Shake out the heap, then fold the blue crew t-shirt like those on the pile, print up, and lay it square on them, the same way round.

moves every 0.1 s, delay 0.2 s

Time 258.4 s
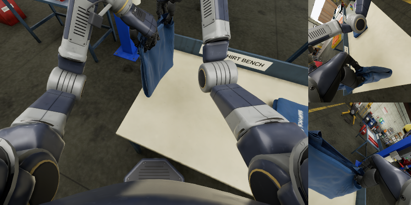C560 R514579402498599516418489557005t519538624i521559627m505556626r487551623l473551609e550578322 L494579357499598521402495518005t514471624i521453625m508451625r488452622l472412610e435583318 E500560

B500499500
B498496500
B495491501
B492485501
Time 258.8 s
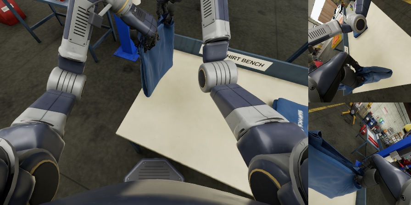C560 R514579402498599516418489557005t519538624i521559627m505556626r487551623l473551609e550578322 L494579357499598521402495518005t514471624i521453625m508451625r488452622l472412610e435583318 E500560

B490479502
B488474502
B485469502
L502499499 B483464502
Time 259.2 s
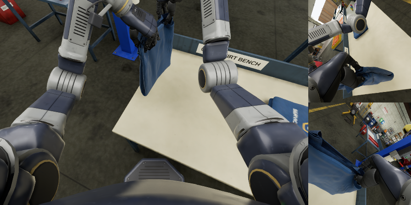C560 R514579401498599516418489557005t519538624i521559627m505556626r487551623l473551609e550578322 L495579357499598521402495518005t514471624i521453625m508451625r488452622l472412610e434583319 E500560

B481459503
B478455504
B476452504
B475449503
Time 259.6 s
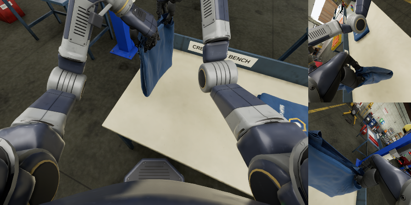C560 R514579401498599516418489557005t519538624i521559627m505556626r487551623l473551609e548578322 L495579357499598521402495518005t514471624i521453625m508451625r488452622l472412610e433583320 E500560

B474445503
B472442504
B471440505
B470438505
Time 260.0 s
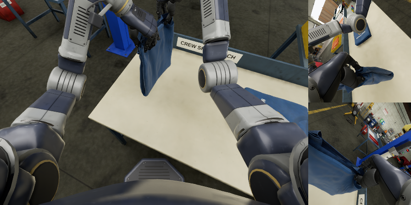C560 R514579402498599516418489557005t519538624i521559627m505556626r487551623l473551609e547578323 L495579357499598521402495518005t514471624i521453625m508451625r488452622l472412610e432583320 E500560

B469436505
B469435504
B469435504
B469435505
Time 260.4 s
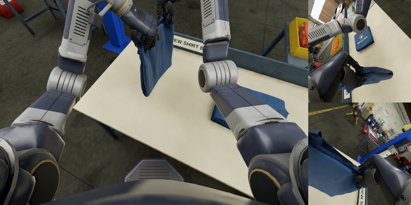C560 R514579402498599516418489557005t519538624i521559627m505556626r487551623l473551609e547578323 L494579357499598521402495518005t514471624i521453625m508451625r488452622l472412610e431583320 E500560

B469436505
B469437505
Ri498474489 B470438504
B471439504
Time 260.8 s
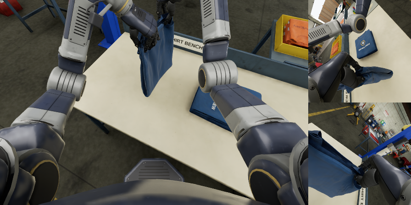C560 R514579402498599516418489557005t519538624i521559627m505556626r487551623l473551609e546578323 L494579357499598521402495518005t514471624i521453625m508451625r488452622l472412610e431583320 E500560

Rl500499500 B472442504
Rt500535481m500488494 B474445504
Rr500497499 B475448504
Rt500536481 B477452504
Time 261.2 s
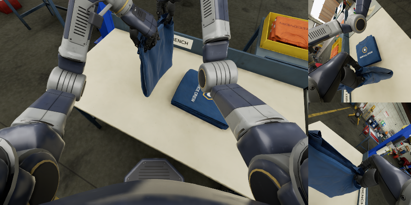C560 R514579402497599516418488557004t520538624i523559627m505556626r487551623l472550609e547578323 L494579357499598521402495518005t514471624i521453625m508451625r488452622l472412610e431583320 E500560

Rm501488494 B479456503
B481460503
Ri496473488 B483465503
B485470502
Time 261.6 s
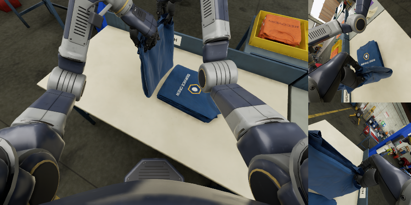C560 R514579402497599517418488557004t521538624i523559627m504555626r487550623l472550609e547578323 L494579357499598521402495518005t514471624i521453625m508451625r488452622l472412610e432583320 E500560

B487474501
Rr501498499 B490479502
B493485502
B496491501
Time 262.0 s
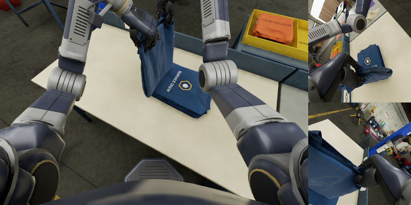C560 R514579402497599516418488557004t520538624i522559627m504555626r487550622l472550609e548578322 L494579357499598521402495518005t514471624i521453625m508451625r488452622l472412610e433583319 E500560

hold
hold
hold
hold
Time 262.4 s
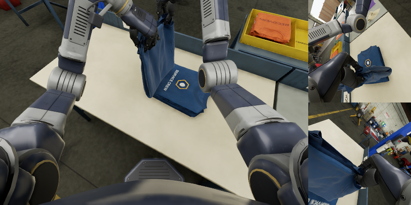C560 R514579402497599516418488557004t520538624i522559627m504555626r487550622l472550609e549578322 L494579357499598521402495518005t514471624i521453625m508451625r488452622l472412610e434583319 E500560

hold
hold
hold
hold
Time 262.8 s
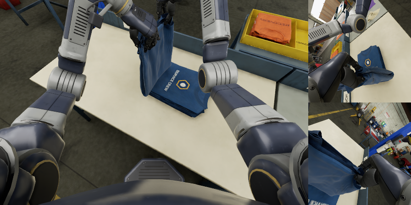C560 R514579402498599516418489557004t520538624i522559627m504555626r487550622l472550609e550578322 L494579357499598521402495518005t514471624i521453625m508451625r488452622l472412610e435583319 E500560

hold
hold
hold
hold
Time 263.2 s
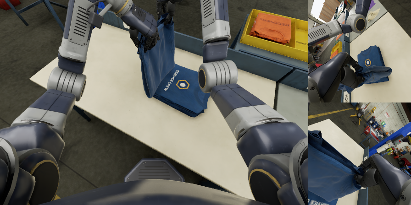C560 R514579402498599516418489557004t520538624i522559627m504555626r487550622l472550609e550578321 L494579357499598521402495518005t514471624i521453625m508451625r488452622l472412610e435583318 E500560

hold
hold
hold
hold
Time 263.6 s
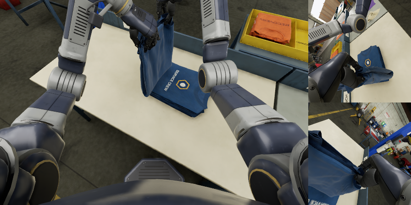C560 R514579402498599516418489557004t520538624i522559627m504555626r487550622l472550609e550578322 L494579357499598521402495518005t514471624i521453625m508451625r488452622l472412610e435583319 E500560

hold
hold
hold
hold
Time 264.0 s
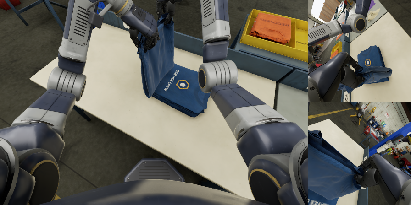C560 R514579402498599516418489557004t520538624i522559627m504555626r487550622l472550609e550578321 L494579357499598521402495518005t514471624i521453625m508451625r488452622l472412610e435583318 E500560

hold
hold
hold
hold
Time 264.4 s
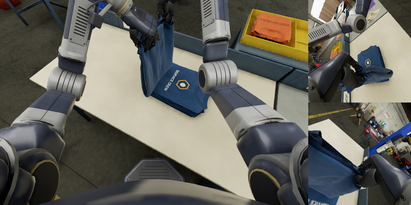C560 R514579402498599516418489557004t520538624i522559627m504555626r487550622l472550609e550578321 L494579357499598521402495518005t514471624i521453625m508451625r488452622l472412610e435583319 E500560

hold
hold
hold
R500500502 L499500503
R499500507501501501500 L498500507500501500500e495492502
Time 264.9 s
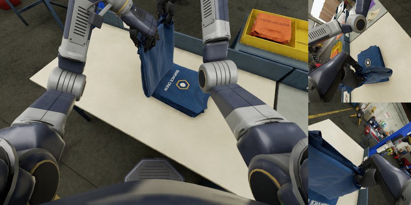C560 R514579402498599516418489557004t520538624i522559627m504555626r487550622l472550609e550578321 L494579357499598521402495518005t514471624i521453625m508451625r488452622l472412610e435583319 E500560

R498500512501502502500 L498500512499502501500e492486503
R497500515501502502500 L497500515499502501500e492482504
R497500516501502502500 L496500517500502501500e493482504
R497500516501502502500 L495500517500502501500e498485504
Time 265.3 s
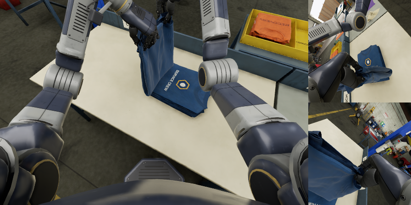C560 R513579405496598517419487558004t520538624i522559627m504555626r487550622l472550609e550576322 L494579361499598520402495520005t514471624i521453625m508451625r488452622l472412610e433580319 E500560

R497500515502502502500 L496500516499503500500e504487505
R497500515502502502500 L497499516499503500500
R498500515501502502500 L497500516500502501500
R498499515502502502500 L497500516500502501500
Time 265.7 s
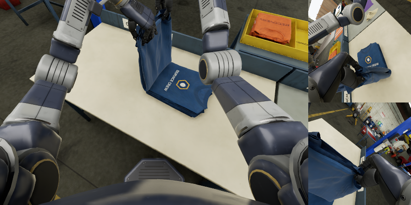C560 R512580413494598518421484560004t520538624i522560627m504555626r487550622l472550609e549570323 L492580368498598518403494524005t514471624i521453625m508451625r488453622l472412610e432573321 E500560

R498499513502502502500 L497500513500502501500
R498499508501502501500 L498499509500501501500
R499499503 L499499503
hold
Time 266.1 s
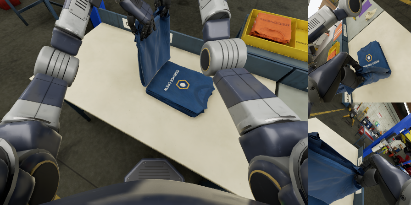C560 R511580420492598520424481562004t520538624i522560627m504555626r487550622l472550609e547561324 L490580376498598517404493527005t514471624i521453625m508451625r488453622l472412610e435568323 E500560

hold
hold
hold
hold
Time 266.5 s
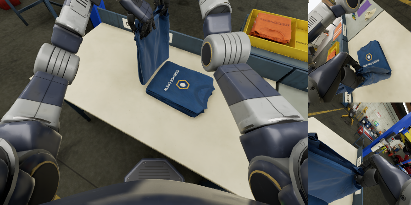C560 R510580422492598520424481562004t520538624i522560627m504555626r487550622l472550609e547558324 L490580377497598517404493527005t514471624i521453625m508451625r488453622l472412610e435567323 E500560

R501499496
R501499495
hold
hold
